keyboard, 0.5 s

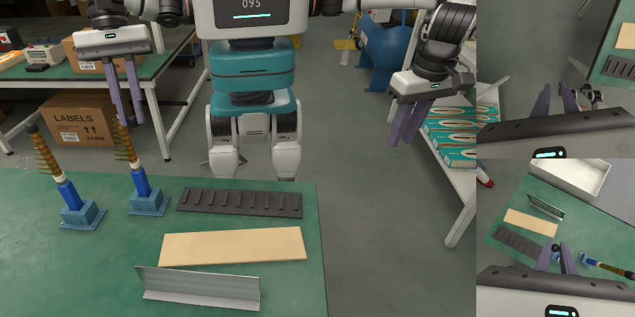R -229 292 519, 8 91 -40, -98 0 -20, 20. L 351 413 574, -3 99 10, -98 0 -22, 26. Base. Camera 590, -4 62 79, 100 6 0

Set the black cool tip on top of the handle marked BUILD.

R> a42 r13 w47 x2
